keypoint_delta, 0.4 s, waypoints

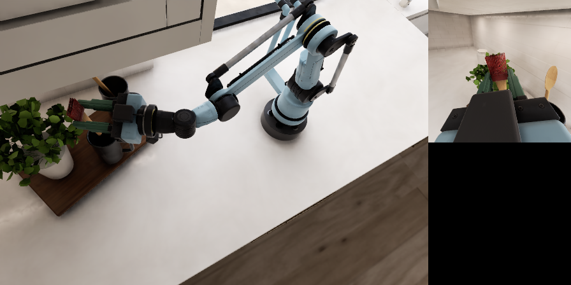R -211 532 323, -99 9 8, 6 -26 96, 35. Camera 848, 11 88 46, 99 -12 0

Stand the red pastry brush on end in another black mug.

R498571510502486533498503467
